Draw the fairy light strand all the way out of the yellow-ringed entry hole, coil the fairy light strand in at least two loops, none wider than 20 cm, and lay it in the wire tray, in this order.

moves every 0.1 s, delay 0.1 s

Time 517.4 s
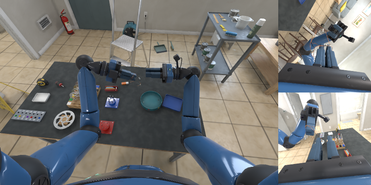C553 R507610366400504507507500600018e557638289 L494607355594535497533415542007e442637295

hold
hold
hold
hold
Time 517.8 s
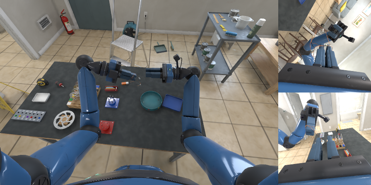C553 R507610366400504507507500600018e557638289 L494607355594535497533415542007e442637295

hold
hold
hold
hold
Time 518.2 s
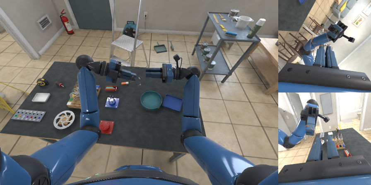C553 R507610366400504507507500600018e557638289 L494607355594535497533415542007e442637295

hold
hold
hold
hold
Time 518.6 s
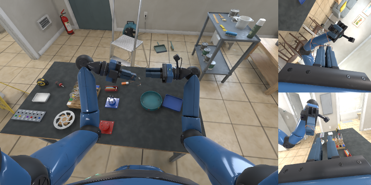C553 R507610366400504507507500600018e557638289 L494607355594535497533415542007e442637295

hold
hold
hold
hold
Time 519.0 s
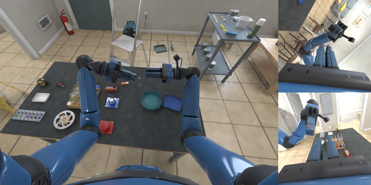C553 R507610366400504507507500600018e557638289 L494607355594535497533415542007e442637295

hold
hold
hold
hold
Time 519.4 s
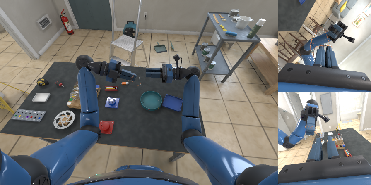C553 R507610366400504507507500600018e557638289 L494607355594535497533415542007e442637295

hold
hold
hold
hold
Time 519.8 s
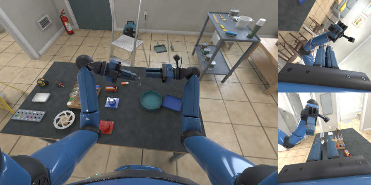C553 R507610366400504507507500600018e557638289 L494607355594535497533415542007e442637295

hold
hold
hold
R501502496508500500500 L500500499500500500512
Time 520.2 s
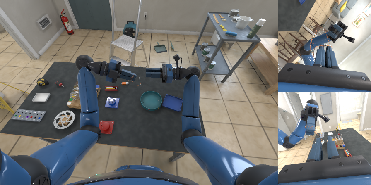C553 R507610366400504507507500600018e557638289 L494607355594535497533415542007e442637295

R503504493516500499500
R503505492518499499500
R503505492517499499500
R502505493518499499500
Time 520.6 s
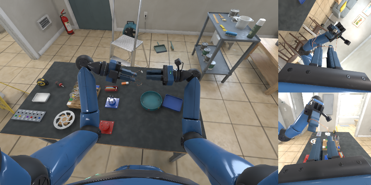C553 R508612364400504507506482598018e557639286 L494607355594535497533415542017e442637295

R501504493518499499500
R500505492517500499500
R500505492517500499500
R499505493518499498500
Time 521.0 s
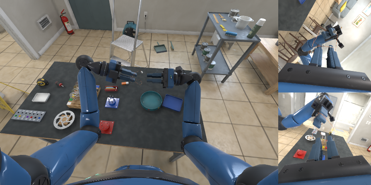C553 R508614360400503508505453588018e557641283 L494607355594535497533415542018e442637295

R498505493518499498500
R497505493518499499500
R497505493517499499500
R496505493517499499500
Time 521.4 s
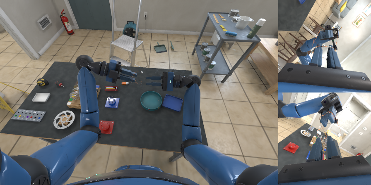C553 R508616358400504507503433574018e557643280 L494607355594535497533415542018e442637295

R495505493518499499500
R495505493518499499500
R495505493516500499500
R497503495510500499500
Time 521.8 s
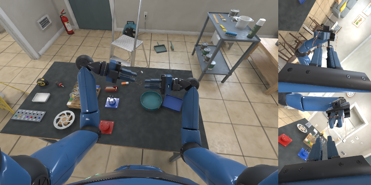C553 R505619354400503507501414551018e556644276 L494607355594535497533415542018e442637295

R499500498
hold
hold
hold
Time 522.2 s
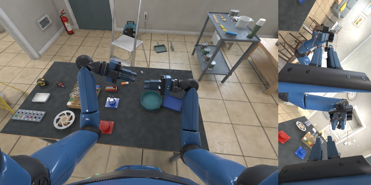C553 R505619354400504507500411546018e555645275 L494607355594535497533415542018e442637295

hold
hold
hold
hold
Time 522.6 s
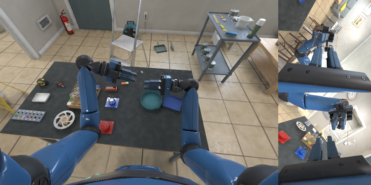C553 R505619354400504507500411546018e555645275 L494607355594535497533415542018e442637295

hold
hold
hold
hold
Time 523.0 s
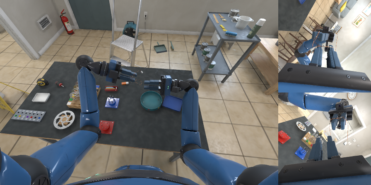C553 R505619354400504507500411546018e555645275 L494607355594535497533415542018e442637295

hold
hold
hold
hold
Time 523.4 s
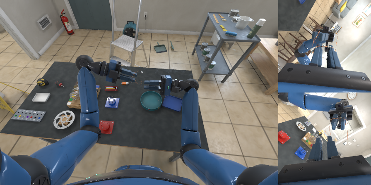C553 R505619354400504507500411546018e555645275 L494607355594535497533415542018e442637295

hold
hold
hold
hold
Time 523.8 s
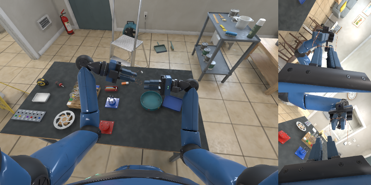C553 R505619354400504507500411546018e555645275 L494607355594535497533415542018e442637295

hold
hold
hold
hold
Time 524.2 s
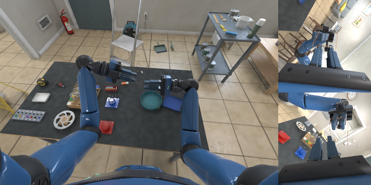C553 R505619354400504507500411546018e555645275 L494607355594535497533415542018e442637295

hold
hold
hold
hold
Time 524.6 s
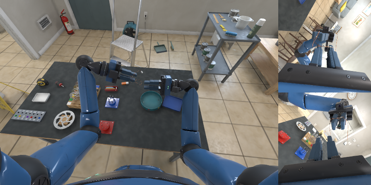C553 R505619354400504507500411546018e555645275 L494607355594535497533415542018e442637295

hold
hold
hold
hold
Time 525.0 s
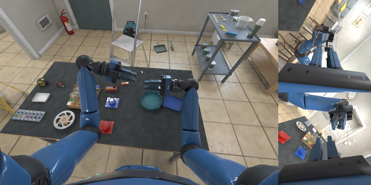C553 R505619354400504507500411546018e555645275 L494607355594535497533415542018e442637295

hold
hold
hold
hold
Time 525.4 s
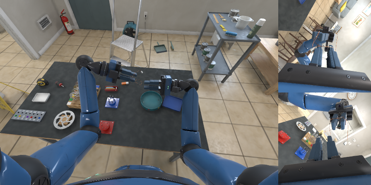C553 R505619354400504507500411546018e555645275 L494607355594535497533415542018e442637295

hold
hold
hold
hold
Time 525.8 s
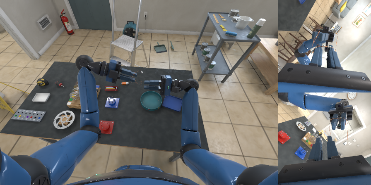C553 R505619354400504507500411546018e555645275 L494607355594535497533415542018e442637295

hold
hold
R497499501505500500500
R493499501510499499500
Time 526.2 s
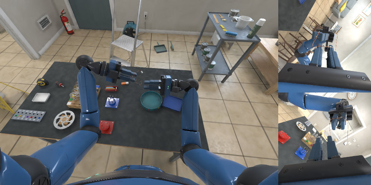C553 R505619354400504507500411546018e555645275 L494607355594535497533415542018e442637295

R492498501511499499500
R493498502511500499500
R493498502511500499500
R494498501511500500500
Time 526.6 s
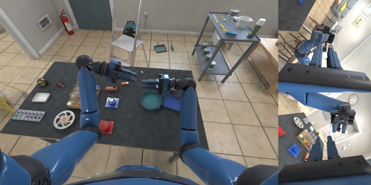C553 R501619355400504507498404529018e555644276 L494607355594535497533415542018e442637295

R496499500507500500500
hold
hold
hold
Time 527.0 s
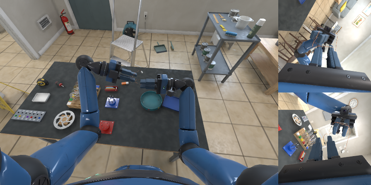C553 R500618355400504507498402521018e554644276 L494607355594535497533415542018e442637295

hold
hold
hold
hold
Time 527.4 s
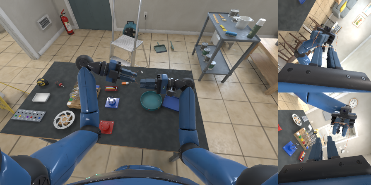C553 R500618355400504507498402521018e554644276 L494607355594535497533415542018e442637295

hold
hold
hold
hold
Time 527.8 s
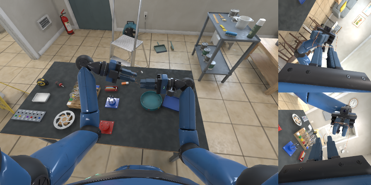C553 R500618355400504507498402521018e554644276 L494607355594535497533415542018e442637295

hold
hold
hold
hold
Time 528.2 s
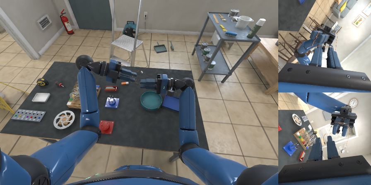C553 R500618355400504507498402521018e554644276 L494607355594535497533415542018e442637295

hold
hold
hold
hold
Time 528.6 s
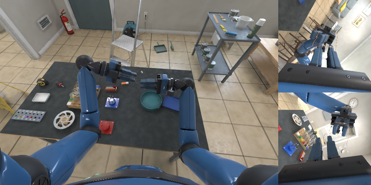C553 R500618355400504507498402521018e554644276 L494607355594535497533415542018e442637295

hold
hold
hold
hold
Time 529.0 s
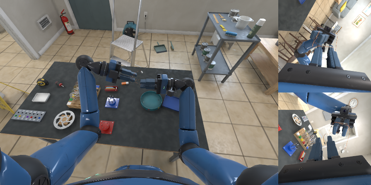C553 R500618355400504507498402521018e554644276 L494607355594535497533415542018e442637295

hold
hold
hold
hold
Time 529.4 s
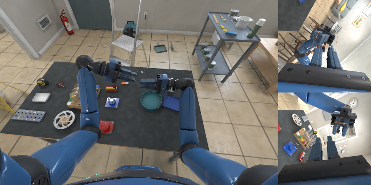C553 R500618355400504507498402521018e554644276 L494607355594535497533415542018e442637295

hold
hold
hold
hold
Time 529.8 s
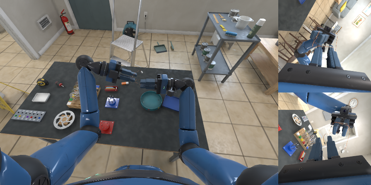C553 R500618355400504507498402521018e554644276 L494607355594535497533415542018e442637295

hold
hold
hold
hold
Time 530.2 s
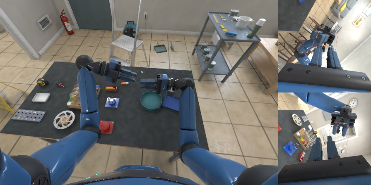C553 R500618355400504507498402521018e554644276 L494607355594535497533415542018e442637295

hold
hold
hold
hold
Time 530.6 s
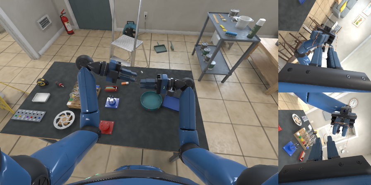C553 R500618355400504507498402521018e554644276 L494607355594535497533415542018e442637295

hold
hold
hold
hold
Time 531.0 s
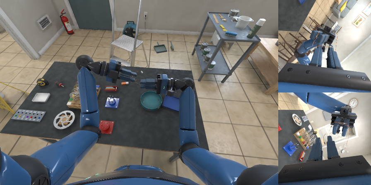C553 R500618355400504507498402521018e554644276 L494607355594535497533415542018e442637295

hold
hold
hold
hold
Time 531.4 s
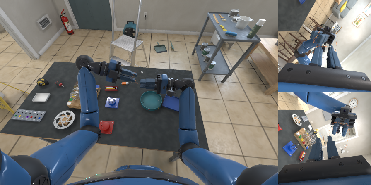C553 R500618355400504507498402521018e554644276 L494607355594535497533415542018e442637295

R500499500500500500482
hold
R500500500
hold
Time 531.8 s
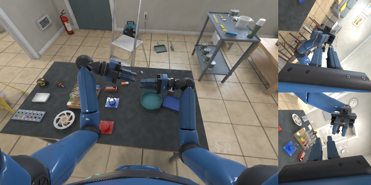C553 R500618355400504507498402522018e554644276 L494607355594535497533415542018e442637295

hold
hold
hold
hold
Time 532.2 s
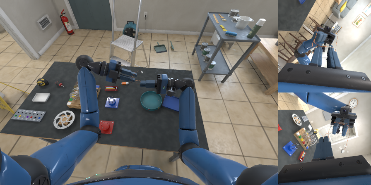C553 R500618355400504507498402521001e554644276 L494607355594535497533415542018e442637295

hold
hold
hold
hold
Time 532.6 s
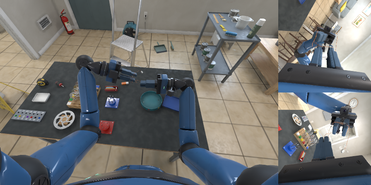C553 R500618355400504507498402522002e554644276 L494607355594535497533415542018e442637295

hold
R505499500
R510498499
R509496496
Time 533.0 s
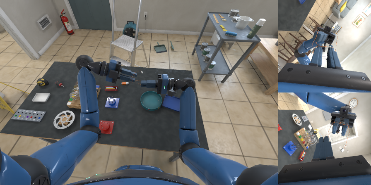C553 R501618355400504508498402522002e554644276 L494607355594535497533415542018e442637295

R506495491
R503495489
R501496488
R500496488
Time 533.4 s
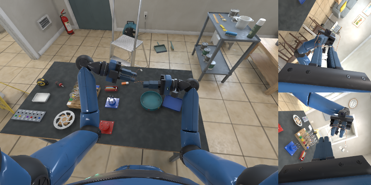C553 R504616351400504508498402521002e555645274 L494607355594535497533415542018e442637295

R500496489
R500496489
R499497488
R498498488
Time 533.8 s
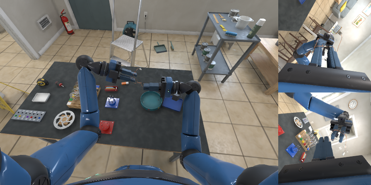C553 R504615347400504508498402522002e555646270 L494607355594535497533415542018e442637295

R496498488 L500499500
R495499488
R495500489
R495500489
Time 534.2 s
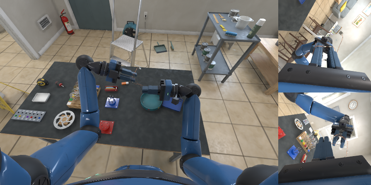C553 R502614342400504508498402522002e554648266 L494607355594535497533415542018e442637295

R495500489
R494500489
R495500489
R497500493
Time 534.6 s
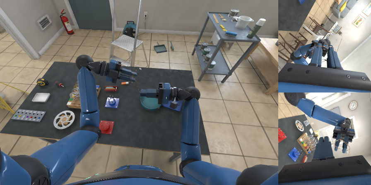C553 R500614337400504508498402522002e553649262 L494607355594535497533415542018e442637295

hold
hold
hold
hold
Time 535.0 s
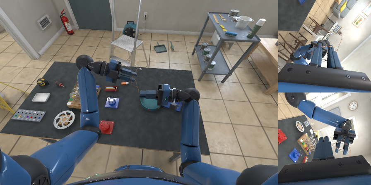C553 R499615335400504507498402522002e553649260 L494607355594535497533415542018e442637295

hold
hold
hold
hold
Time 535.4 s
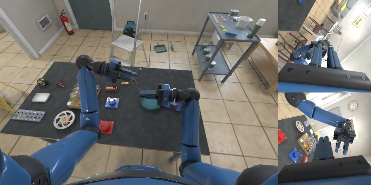C553 R499615335400504507498402522002e553649260 L494607355594535497533415542018e442637295

hold
hold
hold
hold
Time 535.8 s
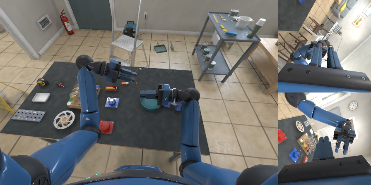C553 R499615335400504507498402522002e553649260 L494607355594535497533415542018e442637295

hold
hold
hold
hold
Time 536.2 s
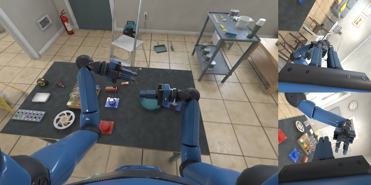C553 R499615335400504507498402522002e553649260 L494607355594535497533415542018e442637295

hold
hold
hold
hold
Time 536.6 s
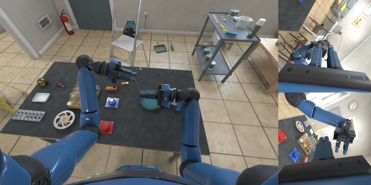C553 R499615335400504507498402522002e553649260 L494607355594535497533415542018e442637295

hold
hold
hold
hold
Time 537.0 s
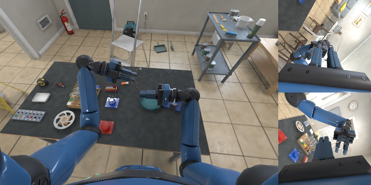C553 R499615335400504507498402522002e553649260 L494607355594535497533415542018e442637295

hold
hold
hold
hold
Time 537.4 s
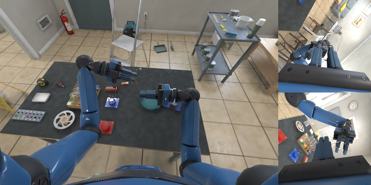C553 R499615335400504507498402522002e553649260 L494607355594535497533415542018e442637295

hold
hold
hold
hold
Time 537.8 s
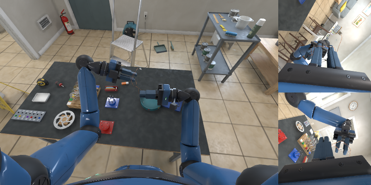C553 R499615335400504507498402522002e553649260 L494607355594535497533415542018e442637295

hold
hold
hold
hold
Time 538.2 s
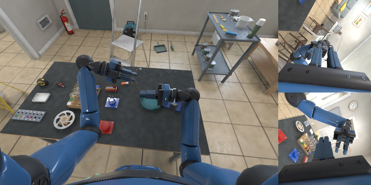C553 R499615335400504507498402522002e553649260 L494607355594535497533415542018e442637295

hold
hold
hold
hold
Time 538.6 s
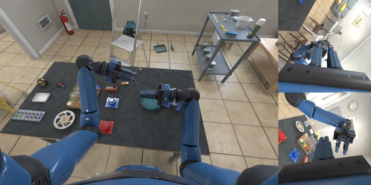C553 R499615335400504507498402522002e553649260 L494607355594535497533415542018e442637295

hold
hold
hold
hold
